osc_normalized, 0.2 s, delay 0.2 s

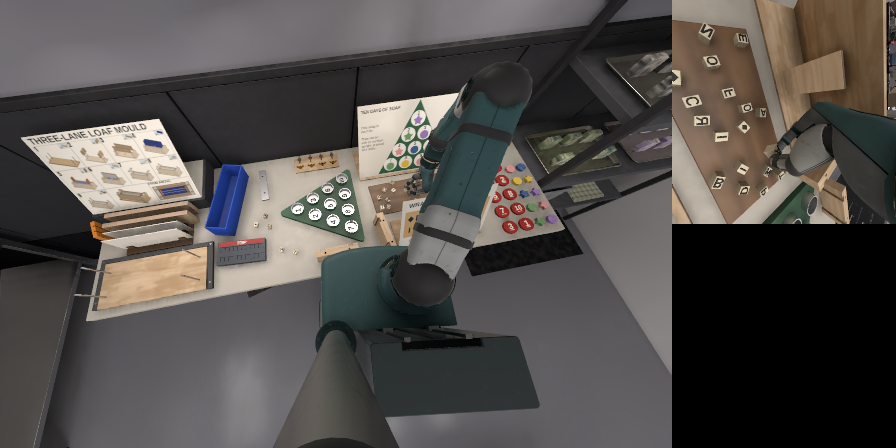R 459 -149 96, 15 51 -85, -83 -40 -39, 3, tips 15 34 124, 16 58 126, 6 45 63. Base. Head -3 68. Camera -3 170 893, 37 -2 -93, -5 -100 0

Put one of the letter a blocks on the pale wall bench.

[-0.043, 0.193, 0.000, 0.038, -0.116, 0.305, 1.00, 0.000, 0.000, 0.000, 0.000, 0.000, 0.000, 0.000, 0.000, 0.000, 0.000, 0.000, 0.000, 0.000, 0.000]
